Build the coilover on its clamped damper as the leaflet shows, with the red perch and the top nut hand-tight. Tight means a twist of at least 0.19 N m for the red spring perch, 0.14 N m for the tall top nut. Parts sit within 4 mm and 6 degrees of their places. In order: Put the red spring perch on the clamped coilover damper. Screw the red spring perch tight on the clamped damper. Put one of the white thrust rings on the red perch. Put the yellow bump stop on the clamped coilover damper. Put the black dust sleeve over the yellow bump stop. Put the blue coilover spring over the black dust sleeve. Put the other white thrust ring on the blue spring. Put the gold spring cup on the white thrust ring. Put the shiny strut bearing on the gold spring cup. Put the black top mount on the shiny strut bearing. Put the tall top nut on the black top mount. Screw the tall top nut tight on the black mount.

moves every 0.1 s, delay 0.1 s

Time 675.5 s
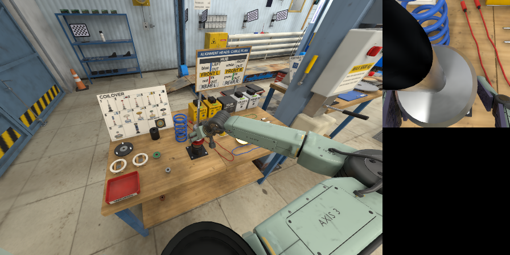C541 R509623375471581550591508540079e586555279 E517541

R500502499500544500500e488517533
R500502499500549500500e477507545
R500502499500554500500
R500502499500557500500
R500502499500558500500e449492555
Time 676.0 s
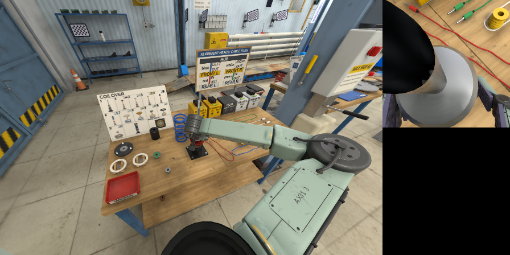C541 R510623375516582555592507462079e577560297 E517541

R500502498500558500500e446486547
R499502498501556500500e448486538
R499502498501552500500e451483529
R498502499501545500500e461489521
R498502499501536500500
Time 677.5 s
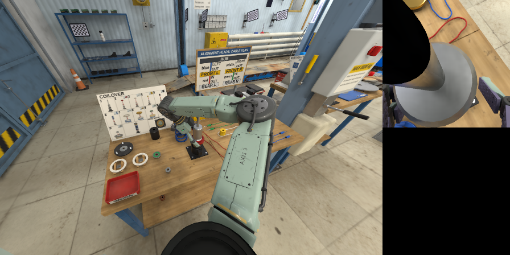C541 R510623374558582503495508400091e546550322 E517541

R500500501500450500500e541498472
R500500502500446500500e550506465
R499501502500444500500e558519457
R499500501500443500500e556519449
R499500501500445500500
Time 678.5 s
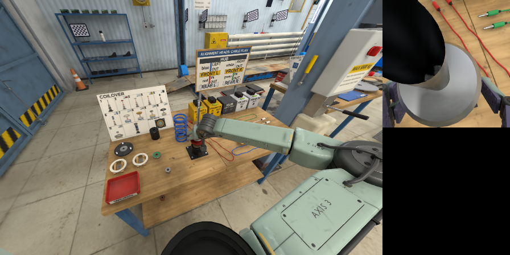C541 R509623375484582555598506519091e585555282 E517541

R500500501500478501475
R500500501500488501500
hold
R500500500
hold
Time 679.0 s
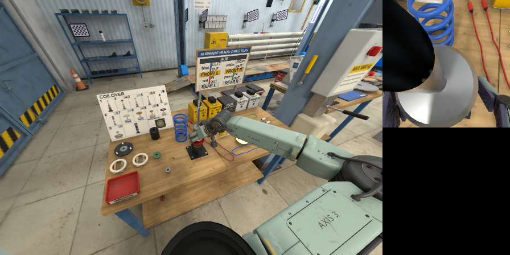C541 R509623375465581547586508551078e587560278 E517541

hold
hold
hold
R500500500500505500500
R500501500500515500500
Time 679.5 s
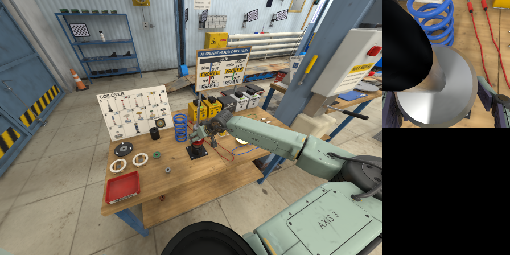C541 R509623375465581547586508550078e587560278 E517541

R500501499500525500500e494487507
R501501499499533500500e492493515
R501501499499539500500
R501501499499545500500
R500501499499550500500
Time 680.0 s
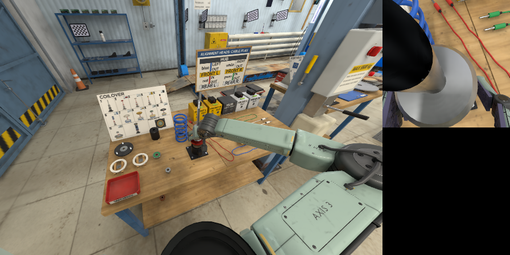C541 R509623375490581557600508506078e584556284 E517541

R500501499500552500500e462496553
R500501498500551500500
R500501498500543500500
R499501498500532500500
R499501499500519500500
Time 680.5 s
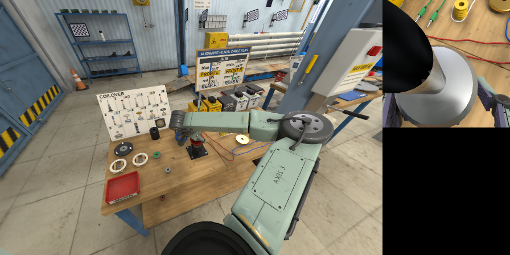C541 R510623375537582544569507428078e566553308 E517541

hold
hold
R499501499500506500500
R499501499500513501500
R499501499500520501500
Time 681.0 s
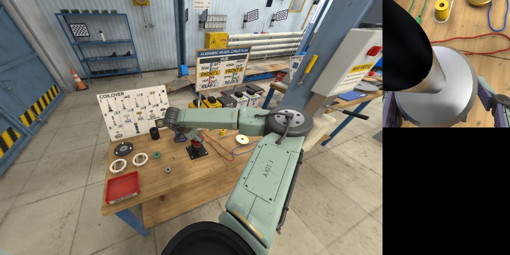C541 R510623375546581536554507416078e561553313 E517541

R499501499500523501500e480500515
R499501499500526500500e477494514
R498501499500527500500
R498501499500527501500e477492511
R498501499500526501500
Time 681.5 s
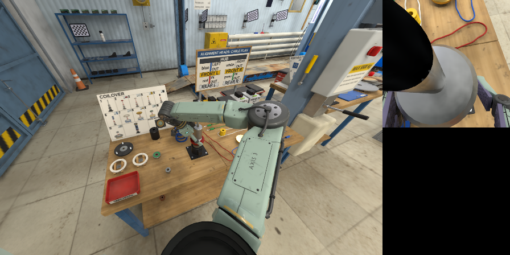C541 R510623374556581515515507401078e551553320 E517541

R498501499500522500500
R498501499500517500500
R498501500500510501500
hold
hold
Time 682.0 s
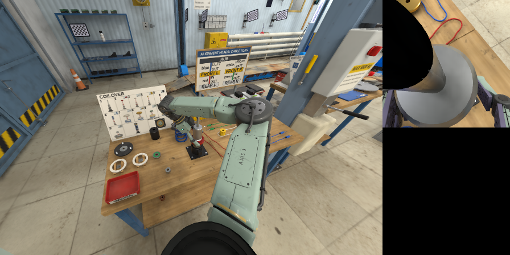C541 R510623374558581496482507402078e544553324 E517541

R499501500500501501513
hold
R499500500
hold
R500500500500499500500
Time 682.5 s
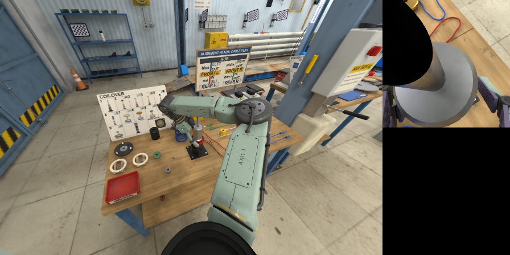C541 R510623374557582495481507402091e544553324 E517541

R500500500500490500500
R500500500500480500500
R501500501501467500500
R501500501500457500500
R501500501500453500500e534489473
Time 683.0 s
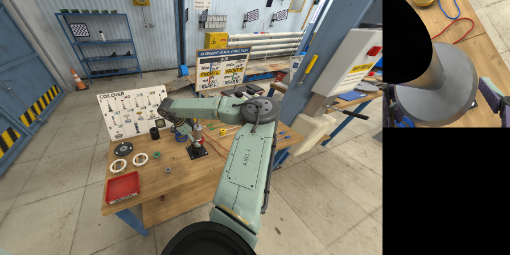C541 R510623374557582511508508401091e549550321 E517541

R500500501500454500500e540503471
R500500501500461500500
R499500501500471500475
R499499501500485500500
hold
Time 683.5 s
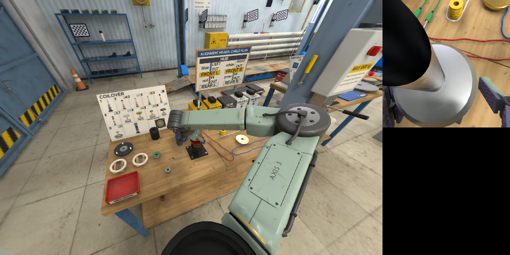C541 R509623375536581546572507431090e565548307 E517541

hold
hold
hold
hold
hold
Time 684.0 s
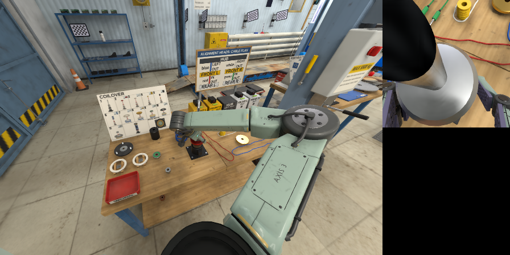C541 R509623375533581547575507435078e566548306 E517541

hold
hold
R500501500500514501500
R500501500500525501500
R500502499500522500500
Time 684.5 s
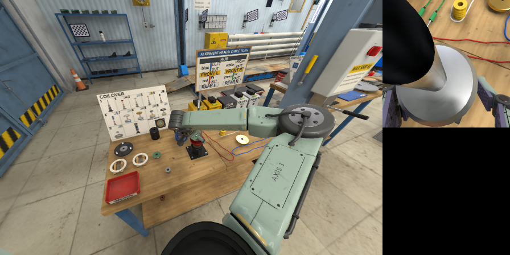C541 R510622375537581545569508428079e565548307 E517541

R498502498499513500500
hold
hold
R496502496499503501518
hold
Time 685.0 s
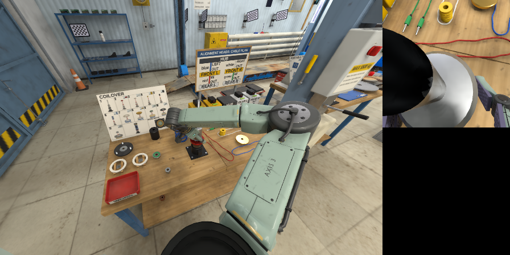C541 R511622376543581540559508420078e561548311 E517541

hold
hold
hold
hold
R499500500
R496499498
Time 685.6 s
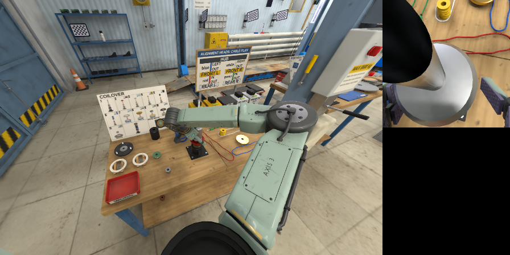C541 R510623375544582538557507418096e560549311 E517541

R491496494
R482492487e493500506
R473489481500499500503e488496508
R462490478500496500500e481495512
R455492478500493500500
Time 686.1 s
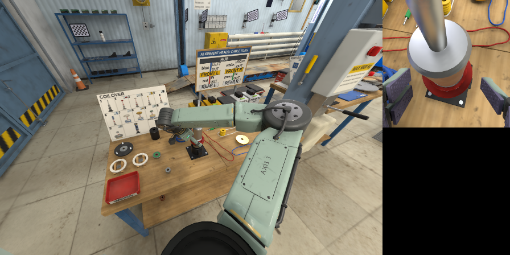C541 R502620370543582538558508419096e557548314 E517541

R450497479500490500500
R447502481500487500500
R447505483500486500500
R445507484499485500500
R447508485499485500500
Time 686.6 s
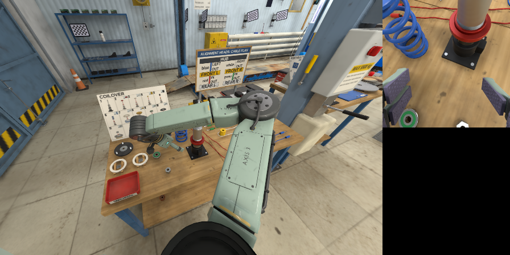C541 R476619359535581546572508431099e542547323 E517541

R446509485500485500500
R446510485500485500500e461510515
R445509485500485501500
R446510485500485501500
R446510485500485501500
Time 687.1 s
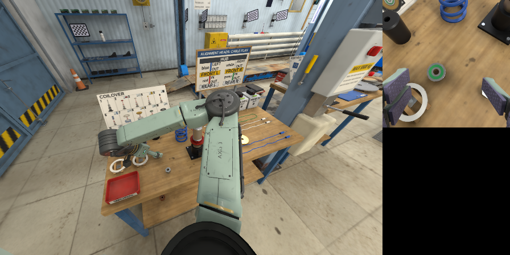C541 R449623352523581553588507452099e521550331 E517541

R446510485500485500500
R447510486500485500500
R446511485500485501500
R447511485500485501500
R454510487500487501500
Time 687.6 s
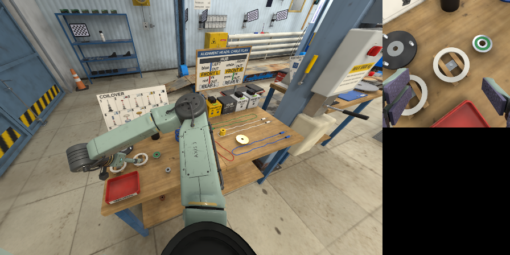C541 R420629345508581557597507477099e499555334 E517541

R461509489500489500500
R472506493500492501500
R482504496500495501500
R493502498500497501500
R498500500
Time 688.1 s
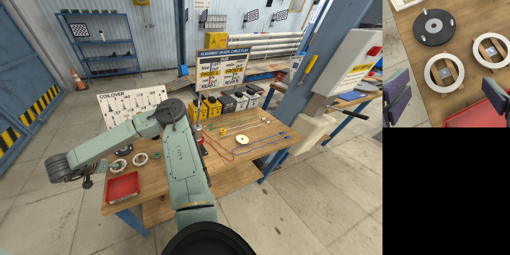C541 R402633340498581558600507494099e486558333 E517541

Re502503501
hold
hold
R500504502
R500509505
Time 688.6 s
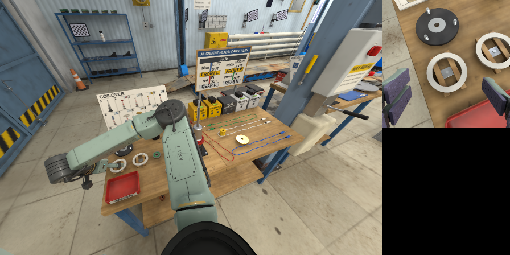C541 R402633340497581558600508495099e486559333 E517541

R500517510
R500522514
R499525517
R499523516499500500500
R499518512
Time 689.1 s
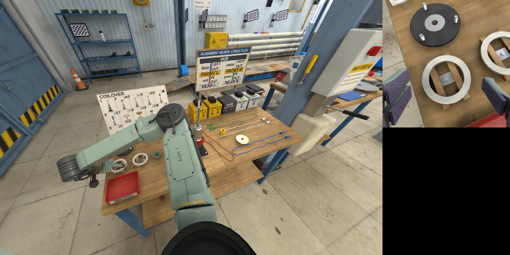C541 R402642346497581558600508495099e486564334 E517541

R500512508500500500500
R500506504
hold
hold
R500500500500500500471
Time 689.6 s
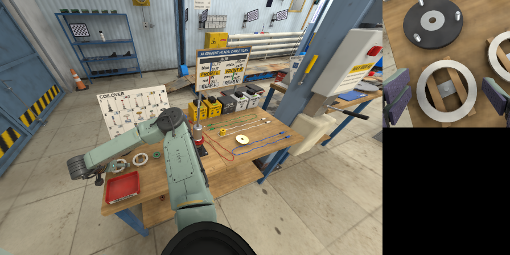C541 R402647349497582557600507495099e486567334 E517541

hold
hold
hold
hold
hold
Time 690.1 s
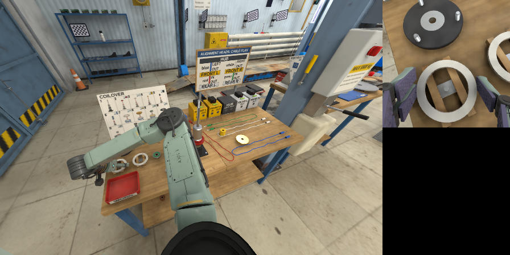C541 R402647349497582557600507495083e486567334 E517541

hold
hold
R500499500
R500494500
R501487500
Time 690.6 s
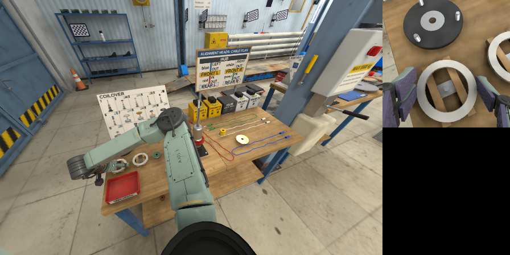C541 R402647349497582557600507495082e486567334 E517541

R503475501
R507464502
R515456504
R524453505
R531452507e537474497
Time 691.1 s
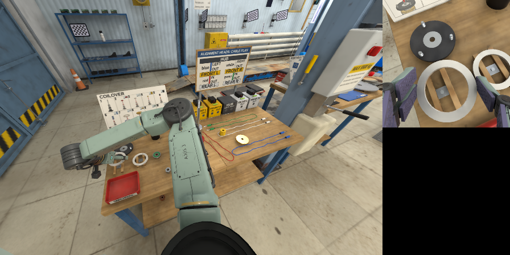C541 R406631350497582558600508495082e492558334 E517541

R534453507500501500500
R535453508e542485496
R535453508500501499500e540492496
R536455509e539491493
R538456509e540485489
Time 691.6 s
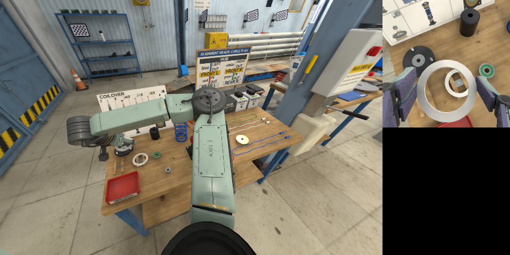C541 R423606354497582557600508494082e513548332 E517541

R540456510500501500500
R541458511
R543461511
R544463511500501499500
R546464512
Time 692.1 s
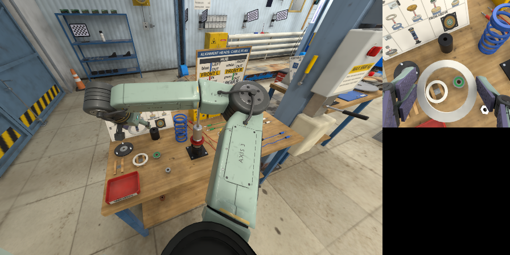C541 R445585358497582557599508494082e534541324 E517541

R546466513e537500480
R549468514500501500500
R549471513
R550471513
R550471513500501499500
